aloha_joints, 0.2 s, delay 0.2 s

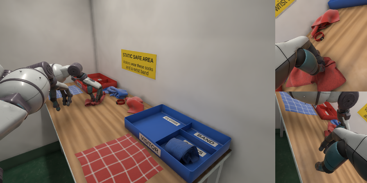R joints 38 41 -62 125 31 -66 28, 469 -5 92, 0 0 -100, 73 68 0, 42, tips 21 26 153, 30 89 155, 6 89 155. L joints 31 22 -30 92 27 -66 6, 704 104 28, 0 0 -100, -91 41 0, 0, tips 20 -46 154, 31 -61 154, 7 -63 154. Torso joints 570. Base. Camera 382 -884 477, 54 76 -36, 82 -57 1
[0.540, 0.375, -0.527, 1.605, 0.472, -1.152, 0.101, 0.00, 0.020, -0.046, 0.154, 0.031, -0.061, 0.154, 0.007, -0.063, 0.154, 0.667, 0.715, -1.083, 2.176, 0.537, -1.155, 0.493, 0.36, 0.021, 0.026, 0.153, 0.030, 0.089, 0.155, 0.006, 0.089, 0.155, 0.570, 0.000, 0.000, 0.000]

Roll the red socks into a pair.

[0.529, 0.398, -0.509, 1.693, 0.476, -1.227, 0.142, 0.00, 0.025, -0.081, 0.139, 0.028, -0.040, 0.145, 0.007, -0.053, 0.149, 0.688, 0.752, -1.068, 2.152, 0.606, -1.107, 0.436, 0.36, 0.021, 0.026, 0.153, 0.030, 0.090, 0.155, 0.006, 0.089, 0.154, 0.570, 0.000, 0.000, 0.000]
